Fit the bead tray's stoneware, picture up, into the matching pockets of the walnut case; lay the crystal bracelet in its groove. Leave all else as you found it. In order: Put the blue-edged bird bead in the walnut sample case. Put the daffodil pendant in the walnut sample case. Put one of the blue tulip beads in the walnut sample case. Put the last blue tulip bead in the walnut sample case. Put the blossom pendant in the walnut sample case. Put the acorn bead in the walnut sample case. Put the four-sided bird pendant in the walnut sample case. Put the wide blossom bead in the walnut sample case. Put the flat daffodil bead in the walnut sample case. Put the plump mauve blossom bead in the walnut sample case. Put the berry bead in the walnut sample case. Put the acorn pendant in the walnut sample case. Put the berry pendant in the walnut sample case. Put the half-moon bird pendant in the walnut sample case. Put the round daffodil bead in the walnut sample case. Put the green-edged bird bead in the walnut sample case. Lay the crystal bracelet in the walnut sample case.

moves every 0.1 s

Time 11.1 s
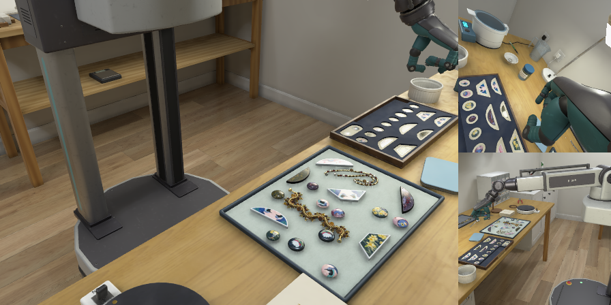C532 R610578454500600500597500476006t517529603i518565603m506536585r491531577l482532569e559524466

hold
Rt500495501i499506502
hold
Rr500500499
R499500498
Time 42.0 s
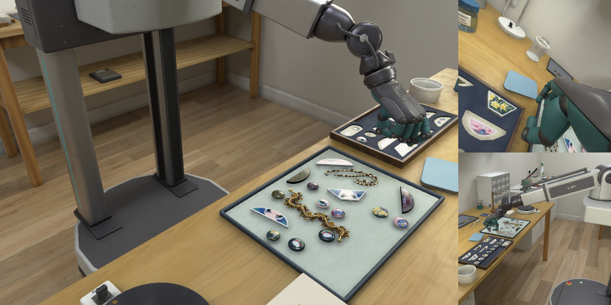C532 R588607427502600499564498423013t517524604i517571606m507535582r492530573l482531564e546549457

R465500458501504501500m500501503r499501503l500501502
R465500458501504501500m500501503r499501504l500502506
R465500458501504501500
R465500458501504501500l500501504
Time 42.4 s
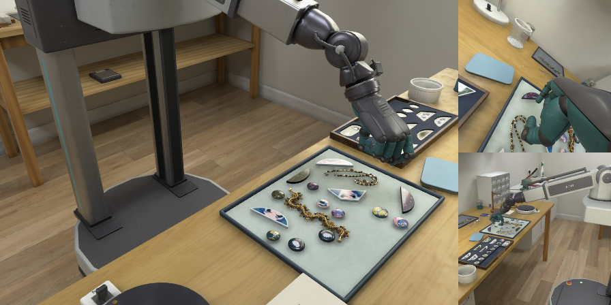C532 R573607409501600501559500419014t517524604i517571606m507536586r491531578l482532569e535549443

R465500458500504501500
R465501458500504502500
R465501459501504502500
R465500458501504501500
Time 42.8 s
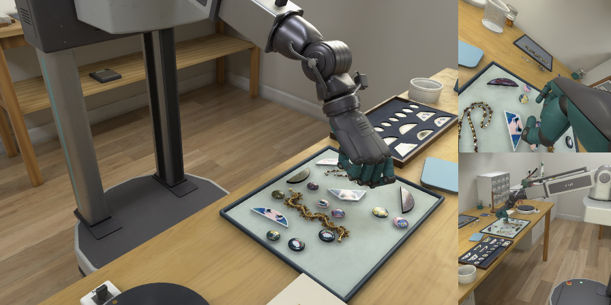C532 R558607392499600502555502416014t517524604i517571606m507536586r491532579l482532570e524548428

R465501458501504501500
R466507460500504501500
R469513464500504501500
R479521476500503501500
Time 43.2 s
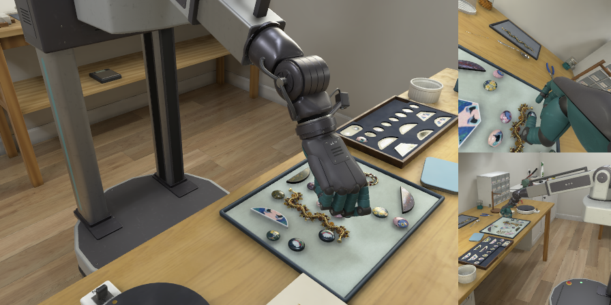C532 R544610375499600504550504413014t517524604i517571606m507536586r491532579l482532570e514551414

R490525487500502501500
R497518495
R499509499
R500503500
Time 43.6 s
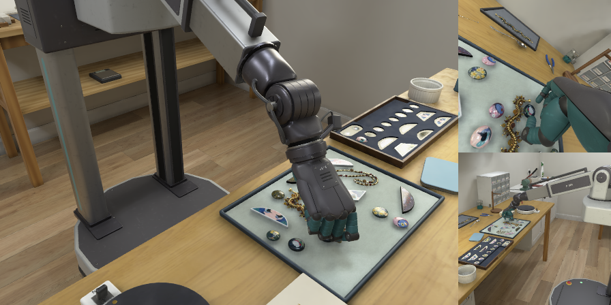C532 R541618372498600504548504412014t517524604i517571606m507536586r491532579l482532570e512557411

hold
hold
R501501500
R501503500
R501505500
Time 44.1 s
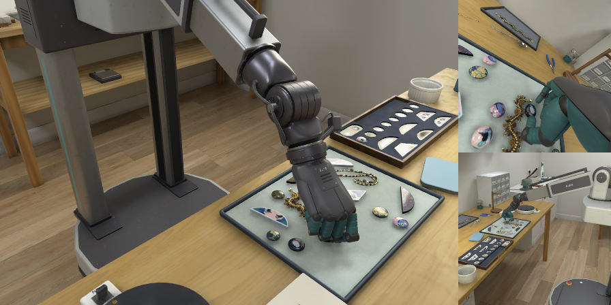C532 R541618372498600504548504412014t517524604i517571606m507536586r491532579l482532570e512558411

R500506500
R500506500
R500506500
R500506500
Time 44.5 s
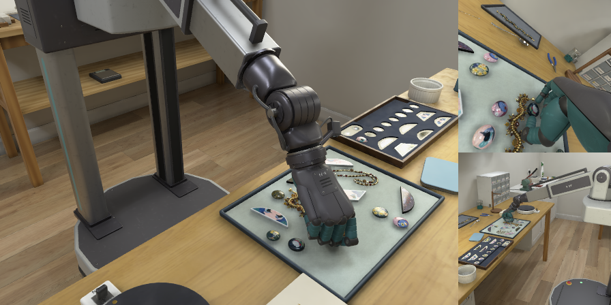C532 R541621372498600504548504412014t517524604i517571606m507536586r491532579l482532570e513560411

R500504499
R500500499t500501500
Ri500501500
R500500500
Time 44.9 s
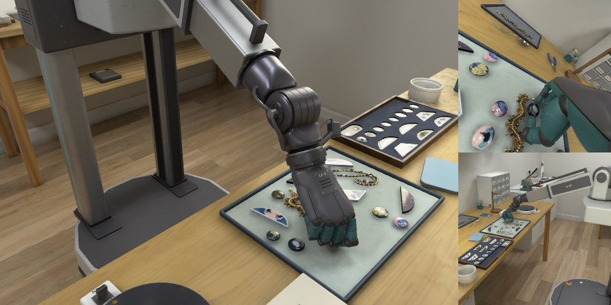C532 R541621372498600504548504412014t517525604i517570605m507536586r491532579l482532570e513560411

hold
hold
hold
hold
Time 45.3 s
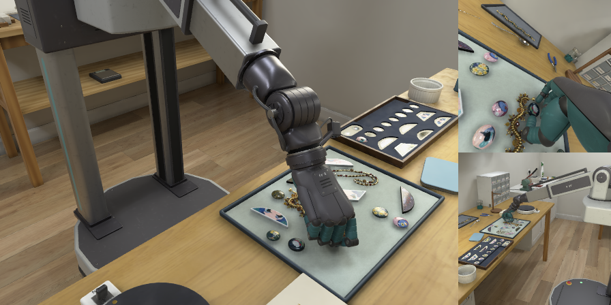C532 R541621372498600504548504412013t517525604i517571605m507536586r491532579l482532570e513560411

hold
hold
hold
hold
